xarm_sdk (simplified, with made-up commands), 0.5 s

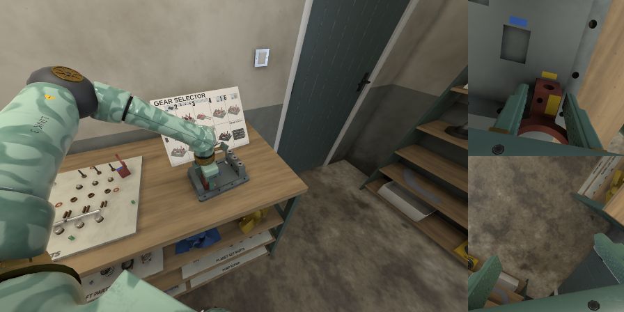R 516 -368 481, 0 0 -100, 0 100 0, 110. L 463 263 45, -1 0 -100, -64 -77 0, 42. Base. Camera 136 30 527, 70 27 -66, 36 -93 0
right.set_servo_cartesian([516.0, -368.2, 480.7, 179.9, -0.2, 180.0])
right.set_gripper_position(850)
left.set_servo_cartesian([463.2, 262.6, 45.1, 179.9, 0.4, -39.5])
left.set_gripper_position(322)
base.move(0.0, 0.0, 0.0)

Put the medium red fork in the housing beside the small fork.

right.set_servo_cartesian([516.2, -368.1, 480.6, 179.9, -0.2, 180.0])
left.set_servo_cartesian([466.6, 261.4, 100.2, 179.7, 0.5, -38.7])
